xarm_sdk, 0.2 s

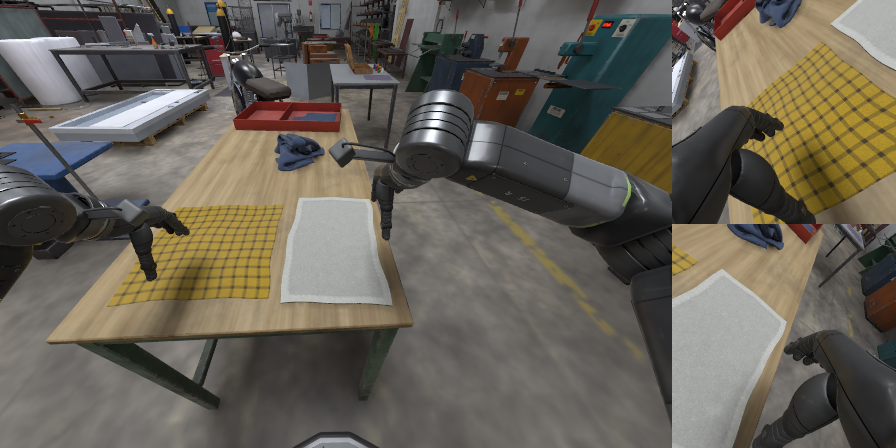R 520 -94 978, 0 0 -100, 100 0 0, 96, tips 15 -12 123, 21 106 124, 4 106 125, -13 107 122, -28 104 102. L 474 342 919, 0 0 -100, -100 0 0, 96, tips 15 12 123, 21 -106 124, 4 -106 125, -12 -107 122, -28 -104 102. Base. Camera 167 3 1268, 74 -1 -67, -1 -100 0
right.set_servo_cartesian([519.8, -93.6, 977.6, -179.9, 0.2, 90.0])
right.set_gripper_position(850)
right.move_thumb(15.0, -12.0, 123.1)
right.move_index(21.1, 105.6, 124.2)
right.move_middle(3.9, 106.3, 125.3)
right.move_ring(-12.5, 106.7, 121.6)
right.move_little(-28.1, 104.3, 102.2)
left.set_servo_cartesian([473.5, 342.2, 918.7, 179.9, -0.3, -89.9])
left.set_gripper_position(850)
left.move_thumb(15.1, 12.0, 123.1)
left.move_index(21.1, -105.7, 124.2)
left.move_middle(4.0, -106.2, 125.3)
left.move_ring(-12.5, -106.9, 121.5)
left.move_little(-28.1, -104.4, 102.2)
base.move(0.0, 0.0, 0.0)

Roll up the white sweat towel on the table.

right.set_servo_cartesian([520.5, -95.8, 976.9, -179.9, 0.0, 90.0])
left.set_servo_cartesian([474.2, 340.2, 919.1, 179.9, -0.2, -90.0])
